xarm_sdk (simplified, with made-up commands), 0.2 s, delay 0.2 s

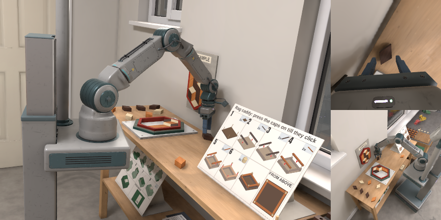R 620 231 50, 5 -3 -100, -63 -77 -1, 57. Base. Camera -50 -1260 585, 27 92 -27, 96 -26 9
arm.set_servo_cartesian([619.6, 230.8, 50.0, -179.5, -3.6, -39.2])
arm.set_gripper_position(441)
base.move(0.0, 0.0, 0.0)

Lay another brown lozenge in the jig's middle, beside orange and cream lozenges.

arm.set_servo_cartesian([620.0, 230.7, 44.7, -179.7, -3.6, -39.7])
